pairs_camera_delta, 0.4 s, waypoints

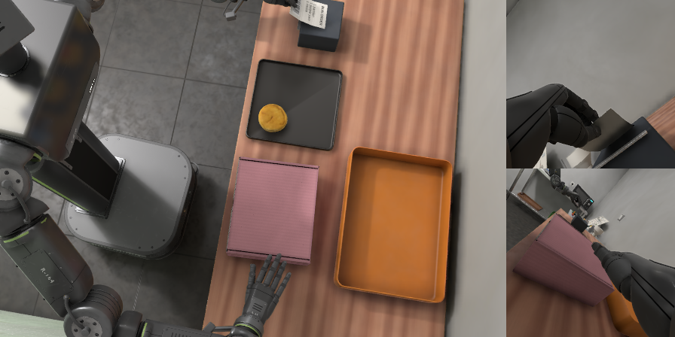R 18 277 1163, 15 -6 99, 39 -91 -12, 24, tips 47 87 63, 22 118 85, 4 129 86, -14 119 86, -34 103 72. L 106 -443 1332, 83 28 48, -53 14 84, 0, tips 13 -35 103, 20 -44 105, 6 -44 105, -8 -34 52, -17 -33 47. Base. Camera 1284, 0 -27 -96

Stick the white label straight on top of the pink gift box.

R: position x=+0 y=+0 z=+0 grip=+1 thumb thumb_x=+0 thumb_y=+0 thumb_z=+0 index index_x=+0 index_y=+2 index_z=-3 middle middle_x=+0 middle_y=+0 middle_z=+0 ring ring_x=+0 ring_y=+3 ring_z=-3 little little_x=+0 little_y=-1 little_z=+1 | L: position x=-14 y=+39 z=-76 rotation rx=+0.0 ry=+0.3 rz=+0.0 thumb thumb_x=+1 thumb_y=-8 thumb_z=-3 index index_x=-2 index_y=+6 index_z=-2 middle middle_x=-1 middle_y=+7 middle_z=-3 ring ring_x=+0 ring_y=+0 ring_z=-2 little little_x=+0 little_y=+0 little_z=-2 | base forward=+0 left=+0 turn_left=+0.0
